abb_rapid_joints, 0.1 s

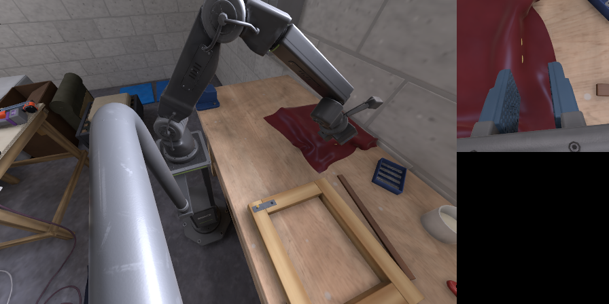R joints 23 28 95 60 20 106, 528 -195 131, 75 0 -66, -1 -100 0, 30. Camera 45 -428 501, 21 60 -78, 95 -33 0
MoveAbsJ [23.2,28.2,95.2,59.8,19.7,106.3], vmax, fine, tool0;
g_MoveTo 30.1;

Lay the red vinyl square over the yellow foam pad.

MoveAbsJ [20.6,24.3,94.2,55.6,21.1,112.2], vmax, fine, tool0;
